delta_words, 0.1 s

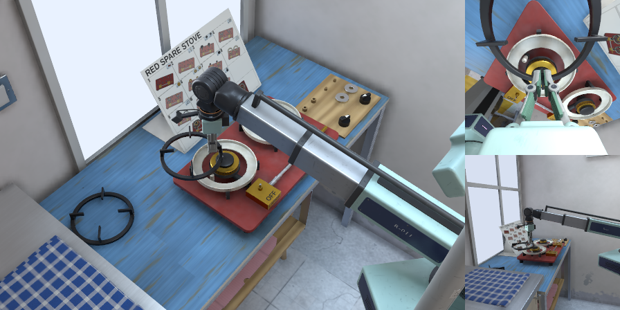R -59 1081 979, -1 100 0, -10 0 100, 5. Base. Camera 1241, 0 75 66, 100 0 0

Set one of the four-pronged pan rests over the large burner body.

R right 63 down 1 away 2 tipaway 0 close 5 B500500500
